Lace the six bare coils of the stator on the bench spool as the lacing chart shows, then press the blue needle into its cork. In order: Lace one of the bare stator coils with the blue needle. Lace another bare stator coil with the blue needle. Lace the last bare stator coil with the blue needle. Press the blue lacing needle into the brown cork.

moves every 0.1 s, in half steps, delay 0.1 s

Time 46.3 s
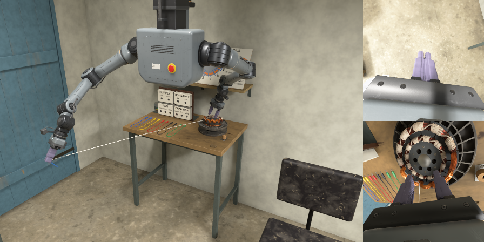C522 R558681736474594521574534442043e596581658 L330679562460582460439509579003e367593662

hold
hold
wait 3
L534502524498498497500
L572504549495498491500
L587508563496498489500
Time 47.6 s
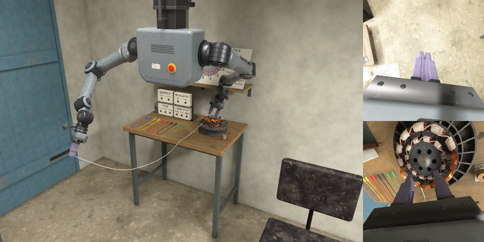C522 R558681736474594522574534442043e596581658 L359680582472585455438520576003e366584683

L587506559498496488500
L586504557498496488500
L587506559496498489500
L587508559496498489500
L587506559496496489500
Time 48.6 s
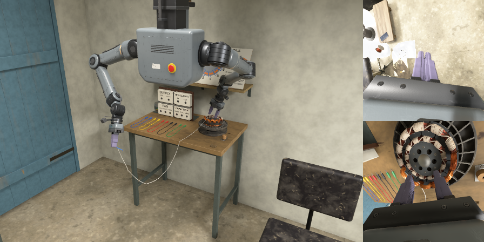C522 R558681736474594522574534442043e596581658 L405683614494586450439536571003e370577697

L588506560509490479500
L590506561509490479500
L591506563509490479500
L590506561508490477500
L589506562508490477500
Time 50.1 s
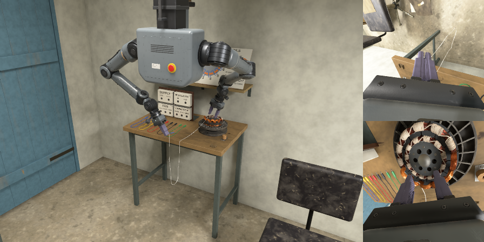C522 R558681736474594522574534442043e596581658 L480688666547587483442544569003e384592706

L581508569527488507500e563552513
L581506569527488507500e568550510
L582504566527490507500e571548508
L582504566527490507500e575544506
L583504568528490505500e580540507
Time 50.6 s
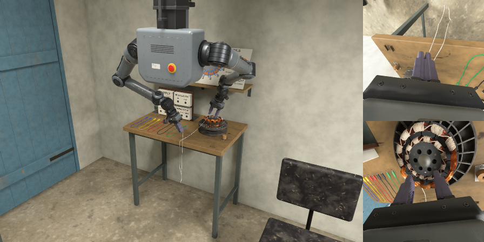C522 R558681736474594522574534442043e596581658 L503690685541591511433522571003e402606709

L580506567529490506500e587532510
L577506566527490507500e589524511
L569506560518492503500
L556508553510496501500
L547512549
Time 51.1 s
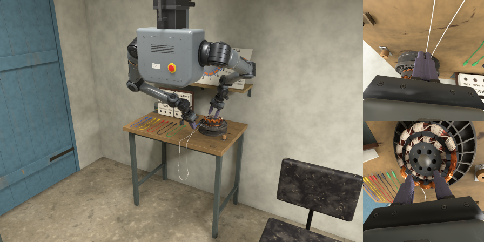C522 R558681736474594522574534442043e596581658 L525691703534587536426501567003e425615711

L543512547
L531510533
L515506519
L504502507
L501500502
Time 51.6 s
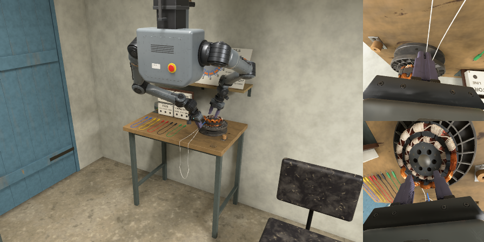C522 R558681736474594522574534442043e596581658 L534694713534587537426500567003e432617709

hold
hold
hold
hold
R498502501500500500470 L510502510
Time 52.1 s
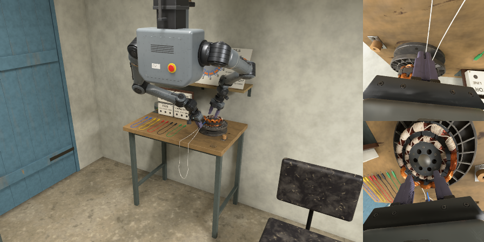C522 R558681736474594522574534442043e596581658 L535694713534587537426500567003e432617709

R498506501 L520502523
R499508503 L524498526
R499508503 L520496523e519498505
R497508502 L518494520
R495512503 L518494520
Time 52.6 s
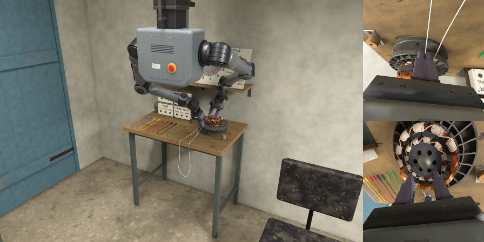C522 R557683736474594521574534442025e595582659 L540694719534587537426500567003e437618709

R495516503 L516496521
R495518503 L517494522
R496518505 L519494521
R496516505 L518494520
R497512502 L511496512
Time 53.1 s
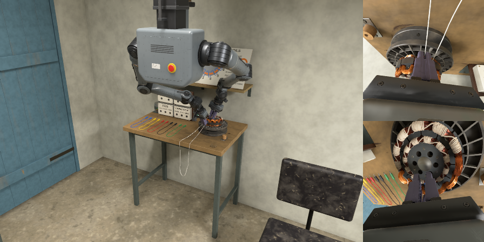C522 R556687737474594521574534442013e592584660 L544693724534587537426500567003e440618709

R497506502 L506498506
R498504501
R500500500
hold
R500500500500500500486
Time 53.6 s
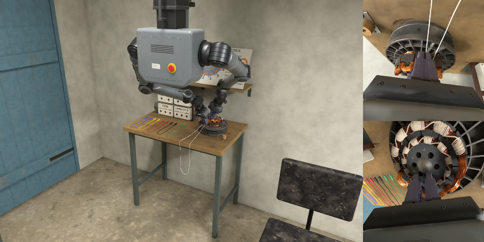C522 R555689737474594522574534442013e590585660 L546692726534587537426500567003e442618709

R500500500
hold
hold
hold
hold
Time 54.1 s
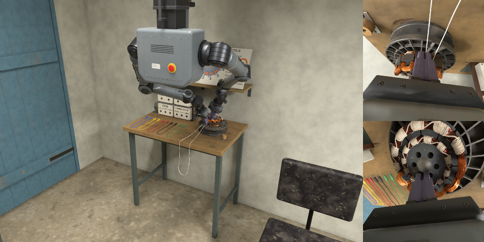C522 R555689737474594521574534442003e590585660 L546692726534587537426500567003e442618709

L500500500500500500511
hold
hold
hold
R501500502501500497500 L499498498
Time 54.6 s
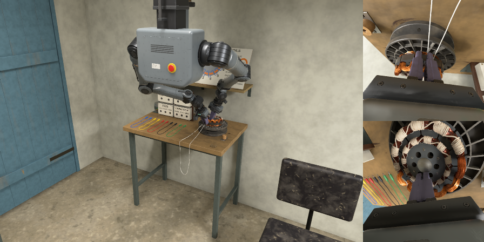C522 R555689737474594522574534442002e590585660 L546692726534587537426500567014e442618709

R509494511506500494500 L493486492
R516486521509500492500 L487474485500500500514
R523484524511500491500 L484470484497500499500
R519482521511500491500 L488470486494498497500
R514472513508500493500 L494476490484498493500
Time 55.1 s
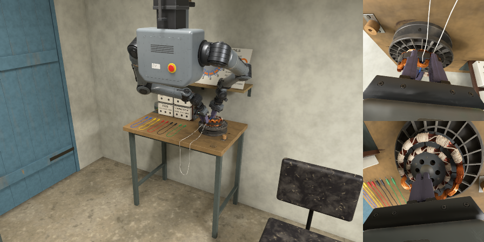C522 R559687741479594527576533444002e592584660 L544687723534587536426501567028e438618708

R506466503 L500482488473500490500e488518475
R495472491499494510500 L500484493470500487500
R487482477499488522500 L500484493470498487500
R481490467500484528500 L499484491470498487500
R477496460500482528500 L502482492470498487500
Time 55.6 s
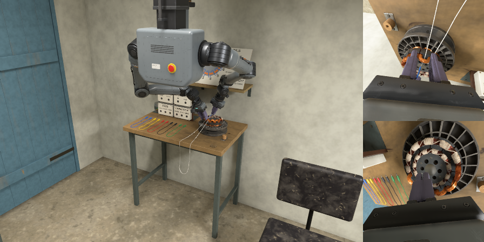C522 R559679741473592529577539449002e598581657 L543681721542589517426523563028e434622702

R475494461500482528500 L500482493471500489500
R478494462498484529500 L501480495471500489500
R480494461499484531500 L500480493470498487500
R480494461499482531500 L499480494470498487500
R479494459498482529500 L499480494470500487500
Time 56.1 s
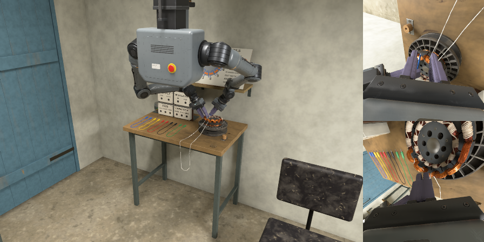C522 R553678730445581522571559461002e604584650 L543676718553585492430549552028e435623701

R480492465499484526500 L501478495470500487500
R488496479500490516500 L501478495470498487500
R495500491 L501480495472498488500
R499500498 L501488497482500492500
hold
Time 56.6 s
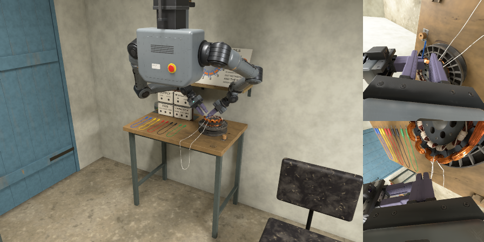C522 R549676722429569515563571468002e604586648 L543670717562572470436569534028e436623702

hold
hold
hold
hold
hold
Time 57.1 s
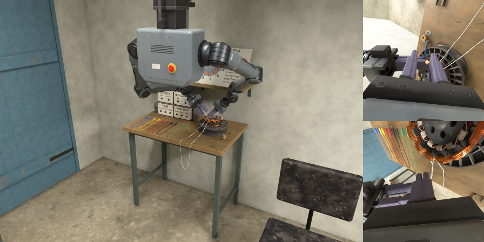C522 R549676722429569515563571468002e604586648 L543670717563571468437571532028e436622702

hold
hold
hold
L510512497500500500486
L517522493
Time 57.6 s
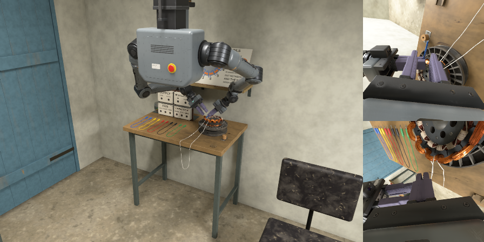C522 R549676722429569515563571468002e604586648 L543670717563571468437571532028e436622702

L518524492502502499500
L515524494
L510516497
L505508497
hold
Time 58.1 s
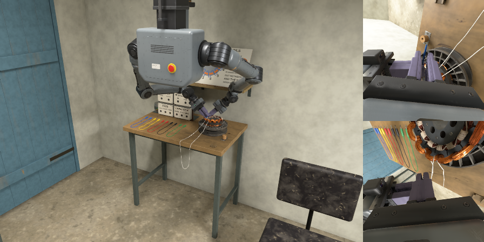C522 R549676722430569515563571468002e604586648 L547676715563570468438571533014e440623701

hold
L500500500500500500486
hold
hold
hold
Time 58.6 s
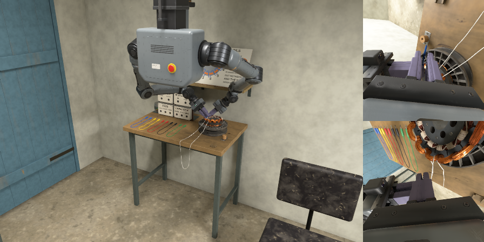C522 R549676722429569515563571468002e604586648 L547676715563571468438571533012e440623701

R500500500500500500521
hold
hold
hold
hold
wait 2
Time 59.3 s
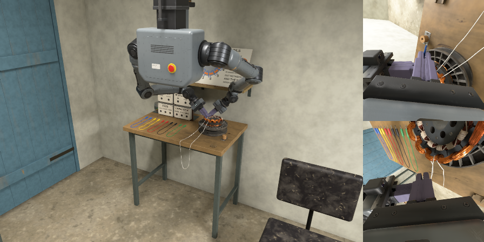C522 R549676722430569515563571468003e604586648 L547676715563571468438571533003e440623701

hold
hold
hold
R502498499
R512488498
R525474495
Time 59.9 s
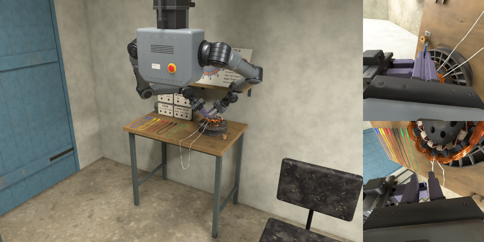C522 R549676722429569515563571468023e604586647 L547676715563571468438571533003e440623701

R534468495
R531470494494504501500e520474491
R519482496469530506500
R504496500442556512500
R499502498430568515500
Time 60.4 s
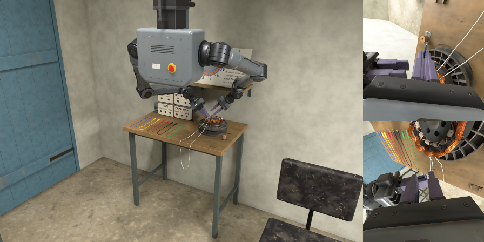C522 R556669721430570515558568455023e609581644 L548676715563570468438571533003e440623701

R497500499427570514500
R501500502429570513500
R500500500429570513500
R499500498427570514500
R500500500428570516500
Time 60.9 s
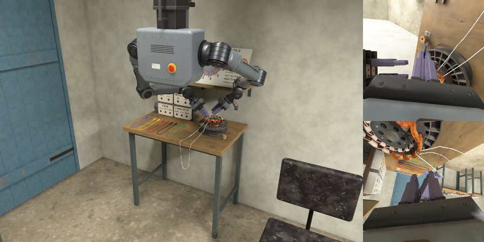C522 R556670721430570515499519402023e607588643 L547676715563571468438571533003e440623701

R498500501430570515500
R500500500427570514500
R500500500427570514500
R500500500429570513500
R500500500429570513500
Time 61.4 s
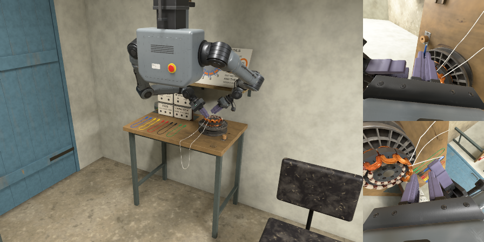C522 R556669721429569514440453435023e603594642 L547676715563571468438571533003e440623701

R500502500428570516500
R500500500428570516500e494506501
R495502496435566514500
R488504484468552504500
R477508467503534494500 L499500498
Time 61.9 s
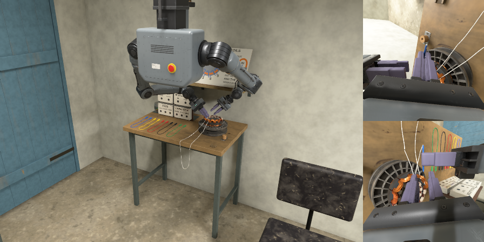C522 R556670721429569515435428524023e601598641 L548676715563571468438571533003e440623701

R473508458522526490500
R473506460524524489500
R472506463524524489500
R473506465525524491500
R473506460522524490500
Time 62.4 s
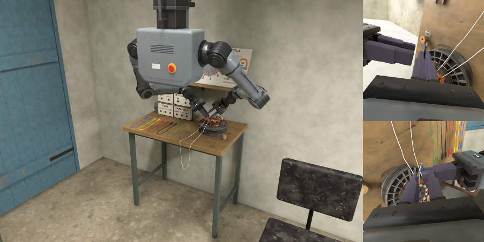C522 R548672710445570545437430532023e604612604 L547676715563571468438571533003e440623701

R475504461522524490500
R484502477515514494500
hold
hold
hold
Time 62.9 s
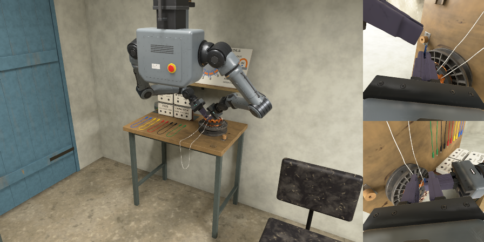C522 R544673703456567560437429532023e602614592 L547676714563571468438571533003e440623701

hold
hold
R497506511500500500491
R493514520
R491518524
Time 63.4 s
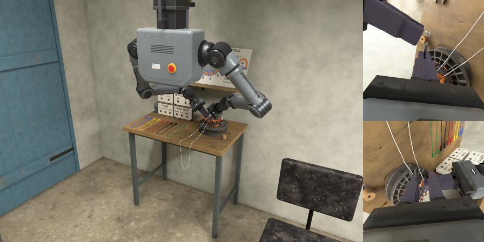C522 R544673704456567560437429532023e601615593 L548676715563570468438571533003e440623701

R494516522
R496510514
R499506505
hold
hold
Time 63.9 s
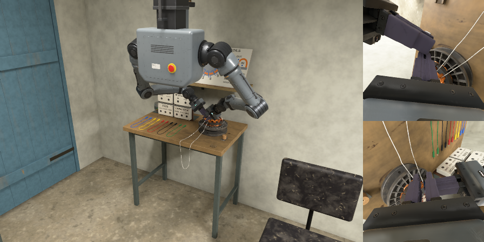C522 R542677709456567560437429532014e599617597 L547676715563571468438571533003e440623701

R500500500500500500486
R500500500
hold
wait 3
L500500500500500500517
hold
